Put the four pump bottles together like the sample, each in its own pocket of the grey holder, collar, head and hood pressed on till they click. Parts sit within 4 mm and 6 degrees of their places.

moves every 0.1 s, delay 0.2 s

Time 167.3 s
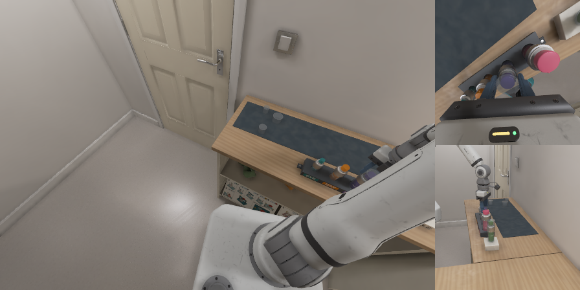C556 R638652313500600500552500415044e583526280

R500504500
R500507500
R500510500
R500512500
hold
R500512500
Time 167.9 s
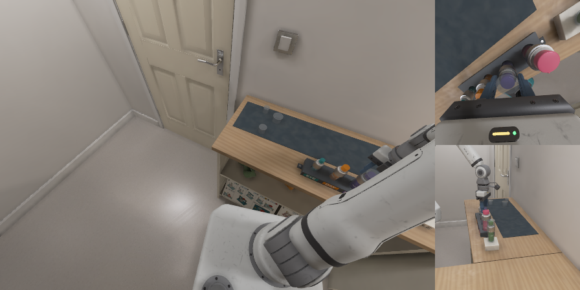C556 R638652314501600500552500415044e584526280

hold
hold
R500506500
R500501500
R500497500
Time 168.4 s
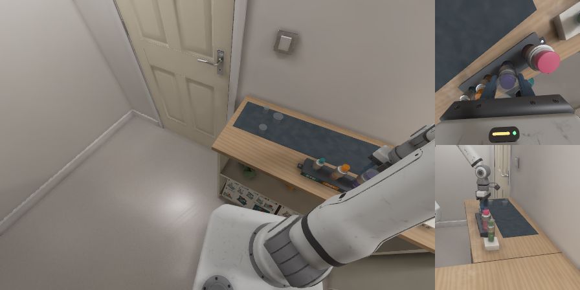C556 R639652314500600500552500415044e584527281

R500494499
R500494499
R500497500
hold
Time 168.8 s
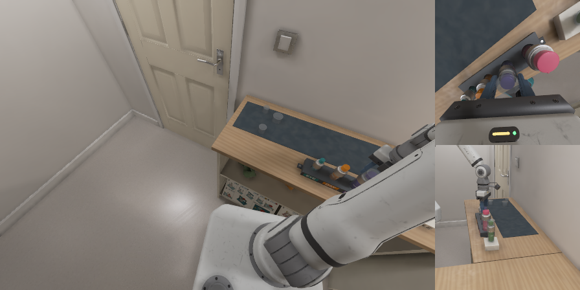C556 R638651313500600500552500415044e583526279

hold
R500503500
R500506500500500500514
hold
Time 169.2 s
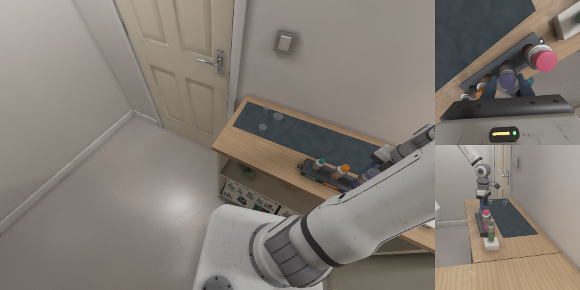C556 R638650313500600500552500415044e582526279

hold
hold
hold
hold
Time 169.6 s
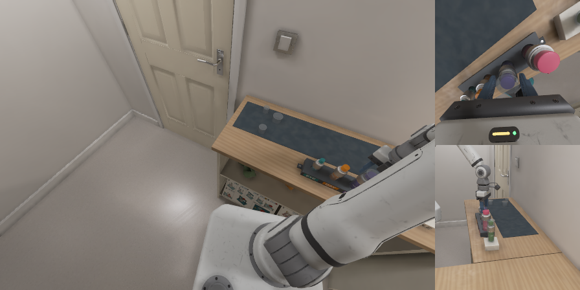C556 R638652313500600500552500415056e583526280

hold
hold
R500492500
R499483501500500500508
R496475505500499500500
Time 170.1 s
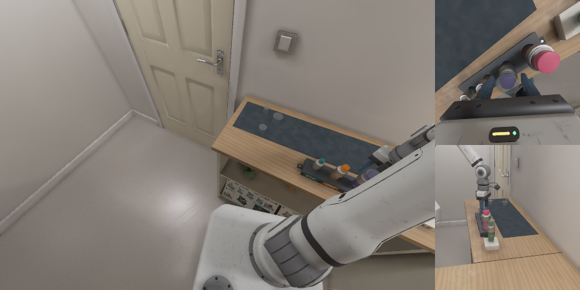C556 R638652313500600500552500415058e583526280

R492473512500497500500
R484480526500495500500
R476491539500493500500
R472502545500491500500
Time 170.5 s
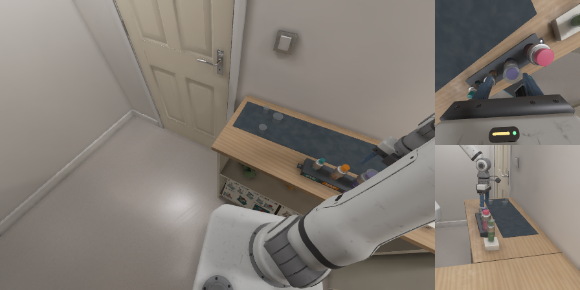C556 R636641317500600500555500416066e578523278

R472507546500491500500
R472508545500491501500
R472508545501491501500
R472509545501491500500
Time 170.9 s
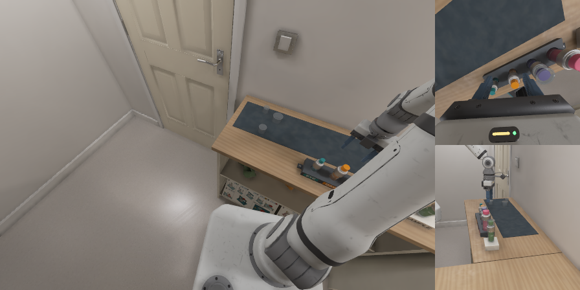C556 R624642336501600499565499424066e574524284

R472509545501491500500
R471510545500491500500
R472509545500491500500
R472509545500491500500
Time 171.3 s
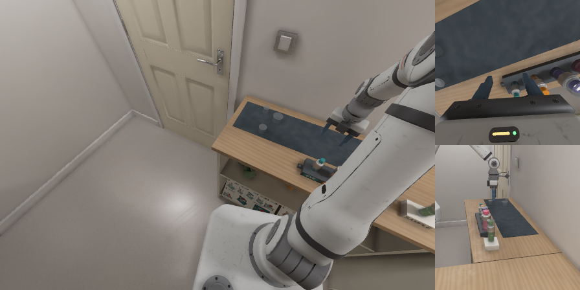C556 R612646355500600500574500433066e572527295

R472509545501491501500
R472509545501491501500
R472509545501492500500
R471509545500492500500
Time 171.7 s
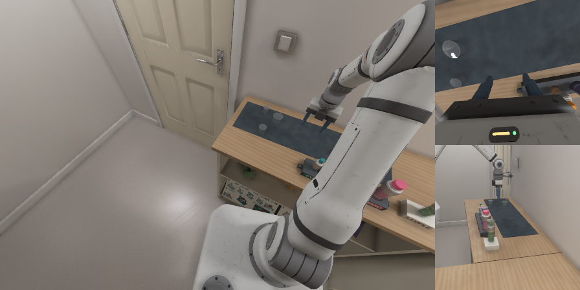C556 R601650374500600500582500443066e569533307

R471509545500491500500
R472511544501491500500
R473513542501491500500
R477515537500493501500
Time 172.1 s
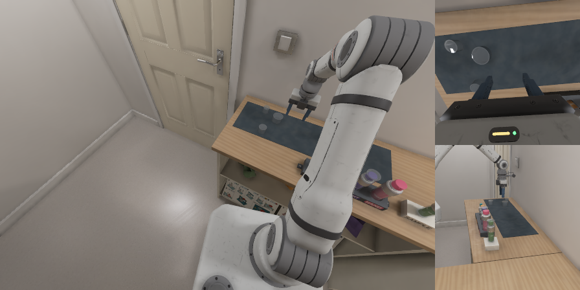C556 R589654393501600499589499454066e565541319

R482517530500494501500
R489518519501496500500
R494516509
R498512503
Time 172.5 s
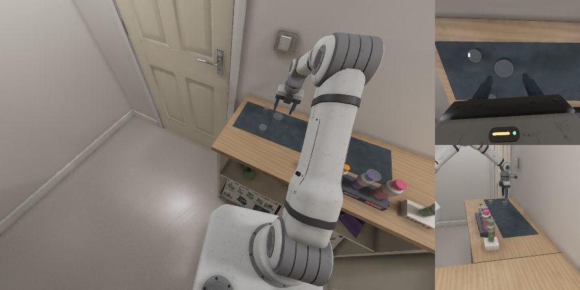C556 R580660407500600499593500463066e561551330

R499508501
hold
hold
hold
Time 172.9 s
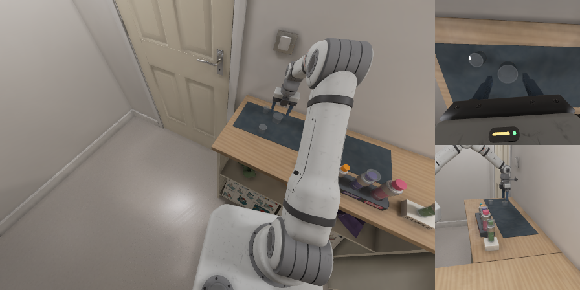C556 R579665409500600500593500464066e561555334

R501510499
R501520500
R501524500
R501521500
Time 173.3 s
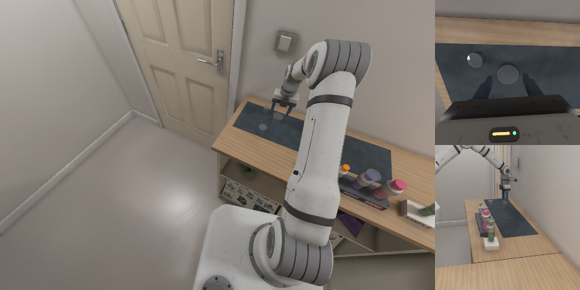C556 R579668409500600500593500464066e561556334

R500515499
R500510500500500500474
R500505500
R500502500
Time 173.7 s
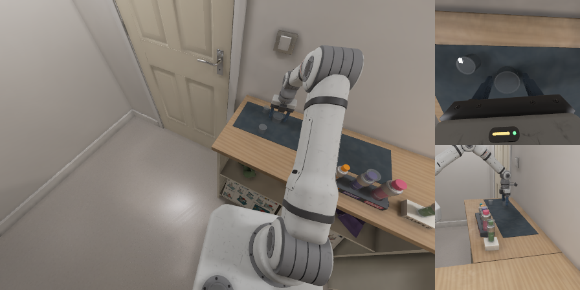C556 R579676409500600500593500464066e562560337

hold
hold
hold
hold
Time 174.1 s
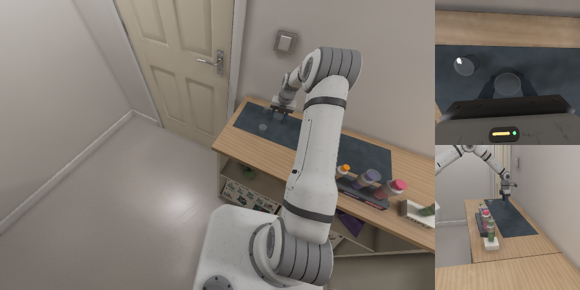C556 R579677409500600500593500464051e562561338

hold
R501492498
R503484495
R510477487500503500500
R517476477500505500500
R524477468500507500500
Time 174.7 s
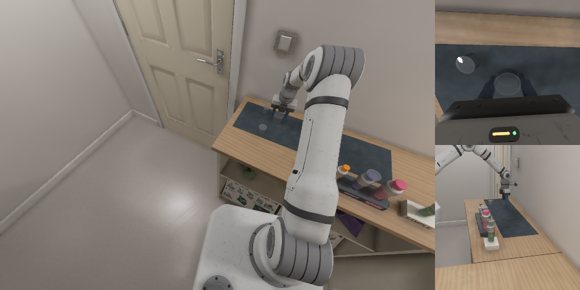C556 R580674408500600500593500464050e562559336

R528479461500508500500
R531481458499509500500
R532483457499510500500
R531484457499510500500
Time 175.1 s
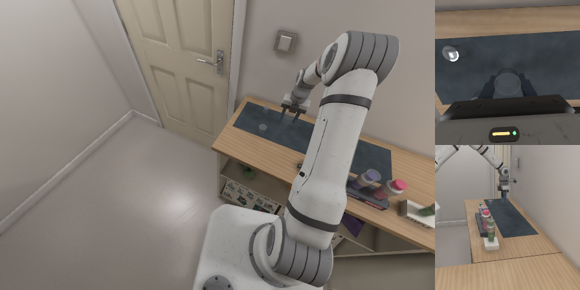C556 R589664396500600501589500455050e566548326

R531484457500509500500
R532484457500509500500
R532484457500509500500
R531484457499509500500
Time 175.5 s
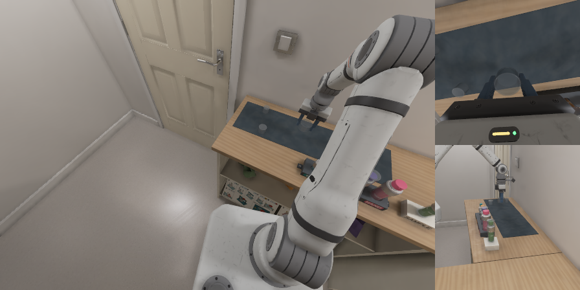C556 R602657378500600500582500443050e571539314

R531484457499509500500
R532484457499509500500
R532484458500509500500
R531485458500510499500
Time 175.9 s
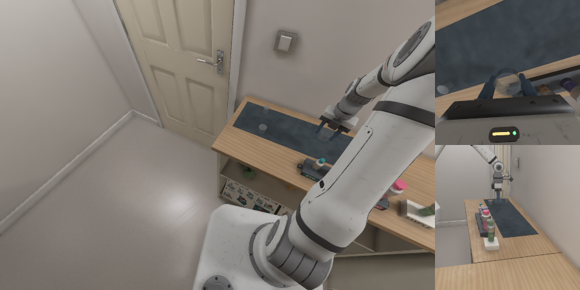C556 R615651359500600500574500433050e575532301

R531484457499510499500
R531484457499509500500
R532484457500509500500
R532485457500509500500
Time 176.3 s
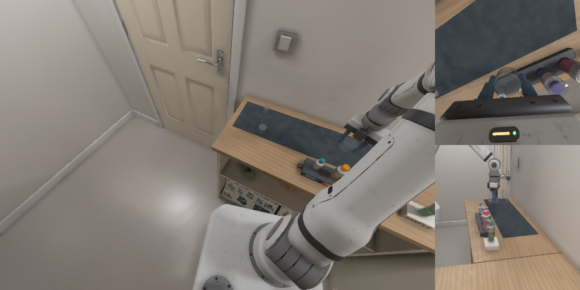C556 R628644341500600500564500423050e578527290

R531485457499509500500
R532486458499510500500
R532488458499509499500
R528493461500508499500
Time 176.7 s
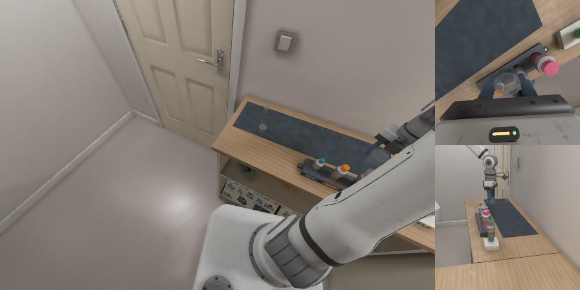C556 R641638323500600501553501415050e580525281

R523499468500507500500
R516507479499505500500
R509512488499503500500
R504511495
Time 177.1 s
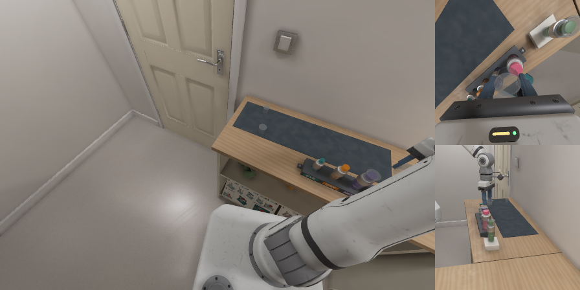C556 R653635307500600501542501409050e583525274

R501507498
R500504500
hold
hold
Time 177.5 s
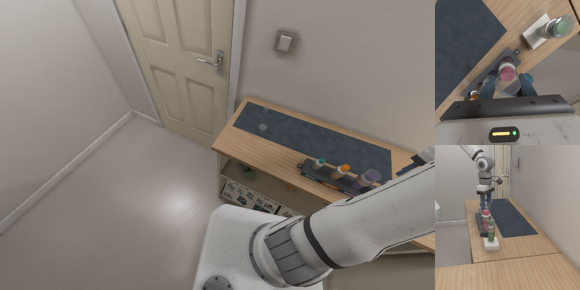C556 R656639304500600500540500408050e587527274

hold
R500508500500500501500
R500515500499500503500
R501518501497500506500
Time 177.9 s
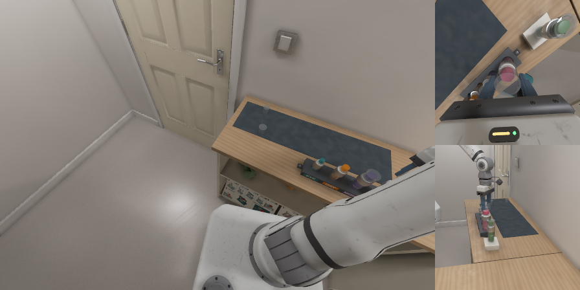C556 R656640304500600500540500408050e587527274

R501516501497500507500
R501511501498500505500
R500506499
R498503499
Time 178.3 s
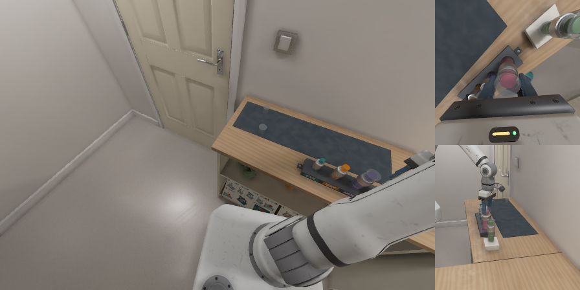C556 R656647304492600497540500408050e593531277

R497502499
R498501499501500497500
R500501499502500495500
R500502500503500494500
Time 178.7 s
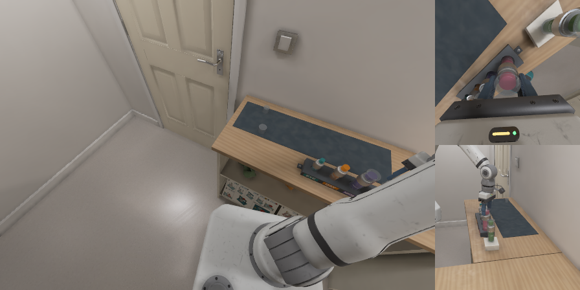C556 R655648304491600496540500408050e594532277

R500502500503500494500
R500501500
R500501500
hold
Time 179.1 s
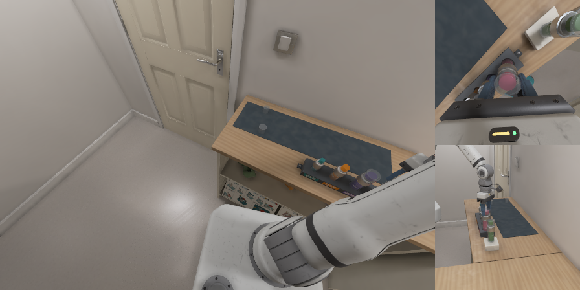C556 R655649304500600500540500408050e592530276

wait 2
R500504500
R500507500
R500510500
R500512500
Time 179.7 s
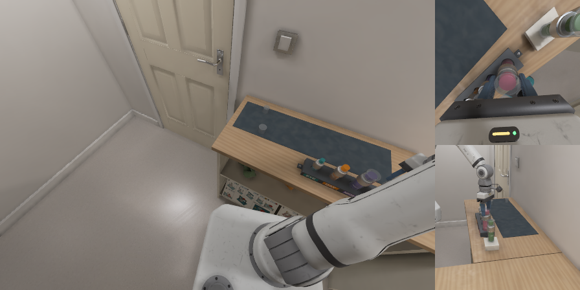C556 R656649304500600500540500408050e592530276

hold
hold
R500506500
R500501500
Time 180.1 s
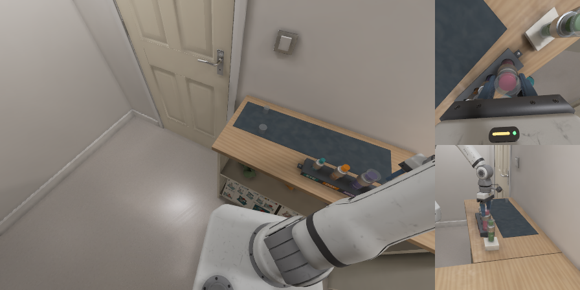C556 R656649304500600500540500408050e592530277

R500497500
R500494500
R500493500
hold
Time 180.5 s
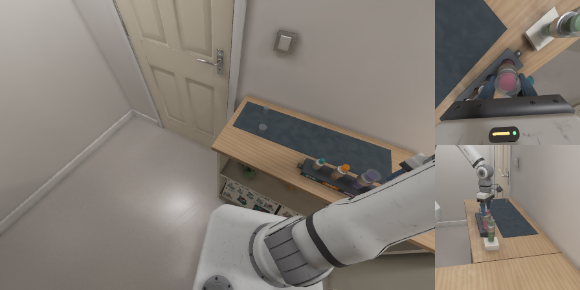C556 R655648304500600500540500408050e591529276

hold
hold
R499503500
R499506500500500500514
R500505500
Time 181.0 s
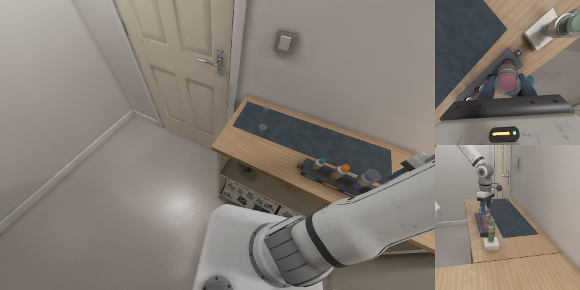C556 R656647304500600500540500408050e591529276

R500501500500500500500
hold
hold
hold
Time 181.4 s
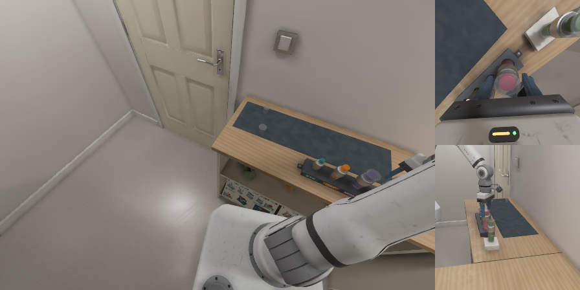C556 R656649304500600500540500408064e591530276

R500491500
R499482501500500500490
R494474505500499500500
R487472511500497500500
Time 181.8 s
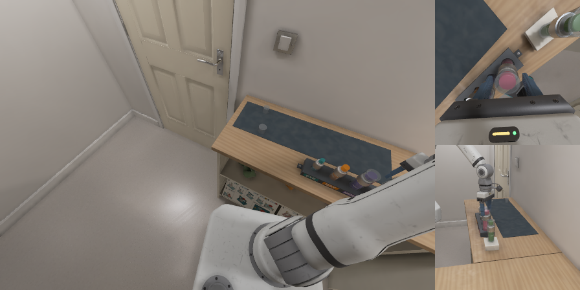C556 R655647304500600500540500408064e591529276

R475481522500493500500
R463493532500490500500
R457502537500490500500
R456506538500490500500
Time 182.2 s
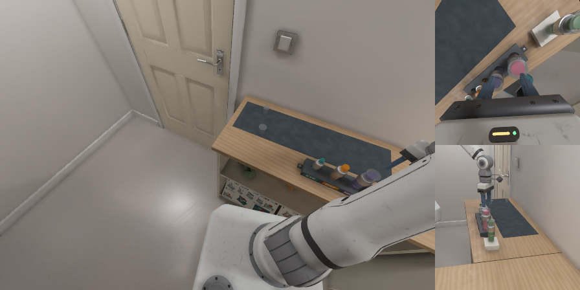C556 R648638311500600500546500411054e583525275

R457508537500489501500
R458509537500489501500
R457510537501490500500
R457510536501490500500
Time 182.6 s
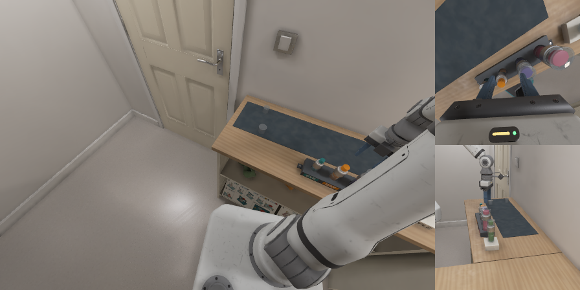C556 R630640326500600499559499420054e575523280

R457509536500489501500
R457509537500489501500
R457509537501490500500
R457509537501490500500
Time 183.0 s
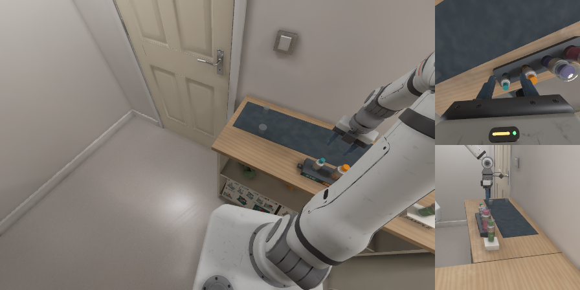C556 R612644342500600499571499430054e569523287

R458509537500489501500
R458510537500489501500
R457510537501489500500
R457509537501490500500
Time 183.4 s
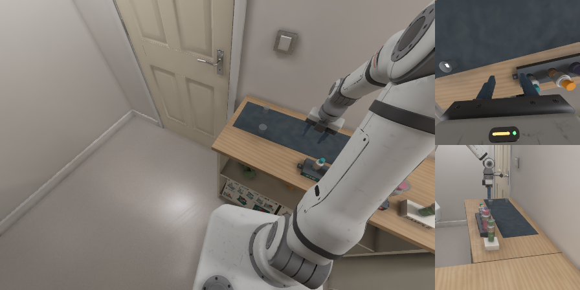C556 R594648357500600499581499441054e564526296

R458509537500490501500
R458510537500489501500
R458511536501489500500
R458512535501490500500
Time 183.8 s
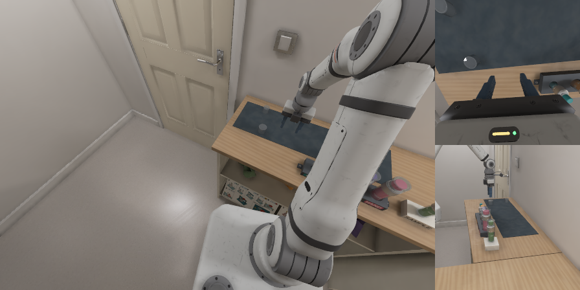C556 R576652373500600499589499454054e558530306

R464515531500492501500
R472518525500493501500
R483518515501495500500
R490516508
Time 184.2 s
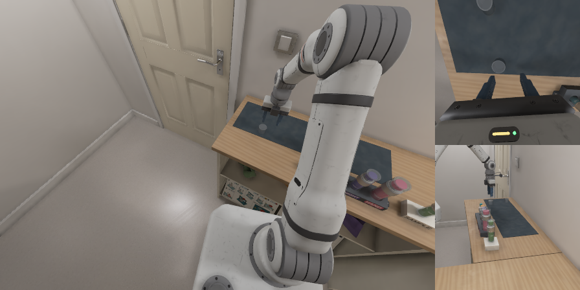C556 R560658387500600499594499467054e551537317

R496512503
R499509501500500501500
hold
hold
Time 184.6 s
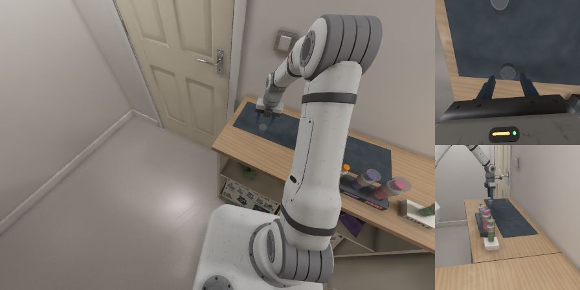C556 R556664390501600500595500470054e549541323

hold
R501510500
R501521500
R501525500
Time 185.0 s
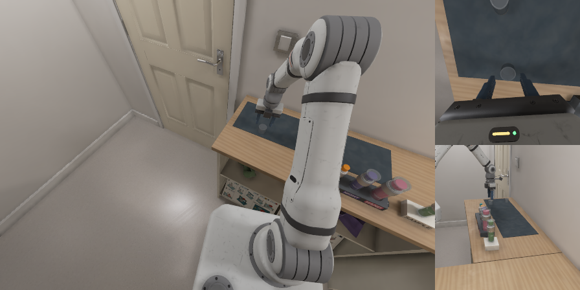C556 R556665390500600500595500470054e549542324

R500521500
R500515499
R500510499500500500474
R500506500
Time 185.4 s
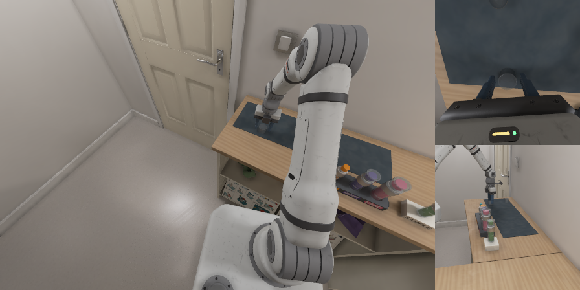C556 R556675390500600500595500470054e550547328

hold
R500500500
hold
hold
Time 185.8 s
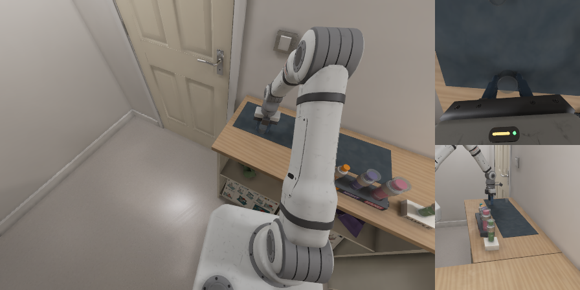C556 R556677390500600500595500470039e550548330

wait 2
R502492499
R504484496
R511477488500502500500
R518476480500505500500
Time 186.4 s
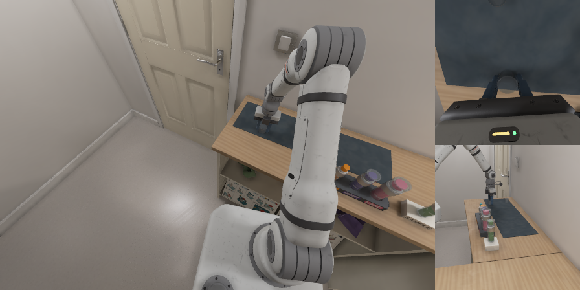C556 R557675390500600500595500470038e550548329

R526475473500507500500
R532477467500508500500
R535479464500508499500
R536481463499508499500
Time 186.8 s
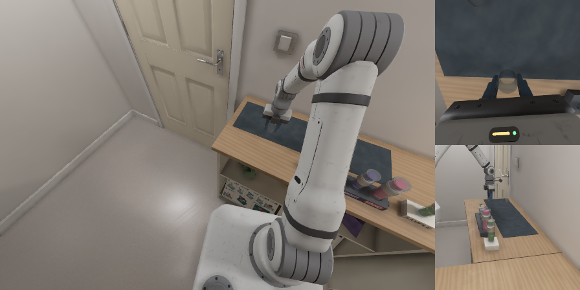C556 R565665381500600501593501463038e553539320

R536482463499509500500
R536482463499509500500
R536482463500509500500
R535482463500509499500
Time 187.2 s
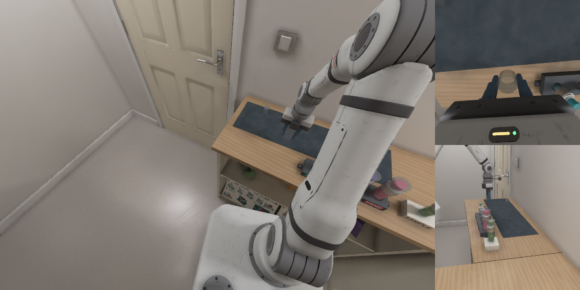C556 R580657365500600500588500452038e559531307

R535482464500509499500
R536482464499508500500
R536482463499508500500
R536483463499509500500
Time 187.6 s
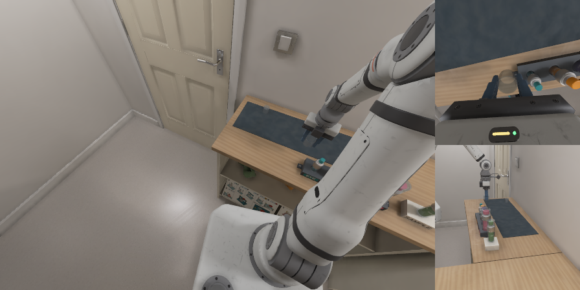C556 R595649350500600501581500441038e563525294

R536484463500509500500
R536486463500509499500
R533491467499508499500
R527497472499506500500
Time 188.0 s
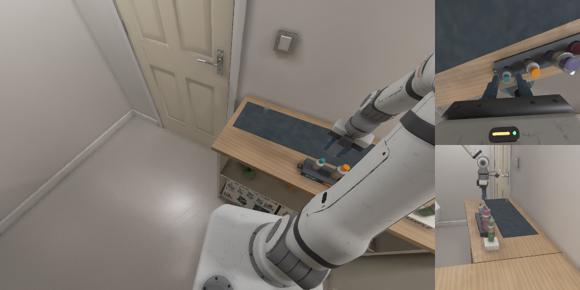C556 R610643334500600501572501431038e566521283

R519505482499504500500
R511511490500503499500
R504511496
R501508499500500500500
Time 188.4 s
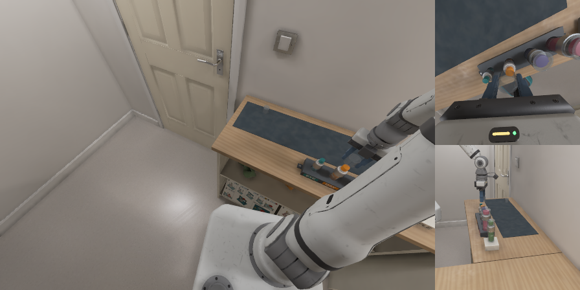C556 R620642324500600500567500425038e569521279

hold
R500501500
hold
hold
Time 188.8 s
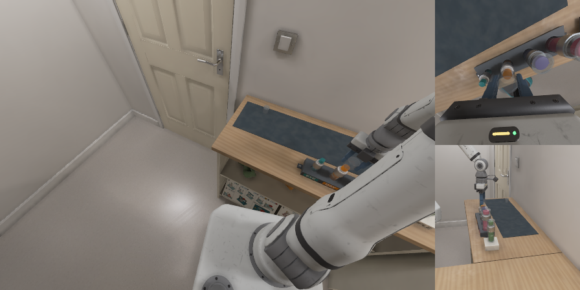C556 R621645323500600500566500425038e571522280

R500508500499500501500
R500516501497500503500
R501519501495500505500
R502516502495500506500
R501511500497500504500
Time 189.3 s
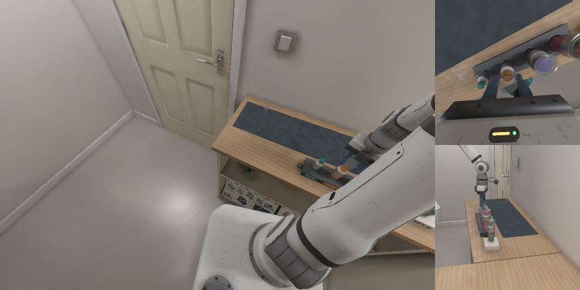C556 R621650323497600497566500425038e574523282

R500506500
R498503498
R497501498
R498501499502500498500
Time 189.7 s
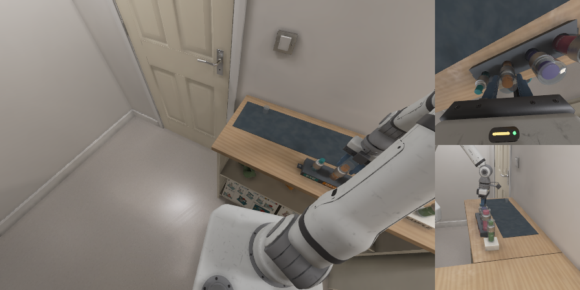C556 R621654324493600494566500425038e579527287

R499502500503500496500
R500502500504500495500
R501502500504500495500
R501501500503500497500
